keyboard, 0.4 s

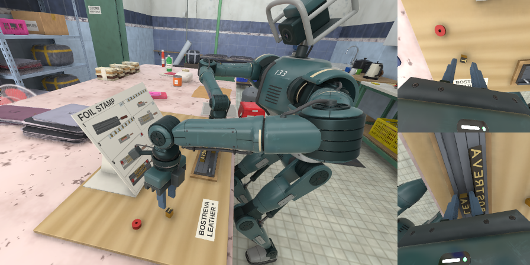R 91 429 646, 0 100 0, -98 0 18, 25. L -64 400 344, -1 100 -1, 48 1 88, 32. Base. Camera 480, 3 48 88, 100 -6 0

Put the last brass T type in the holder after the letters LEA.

R> a30 r37 w37 e4 j1 z7 L> d1 f36 w1 l1
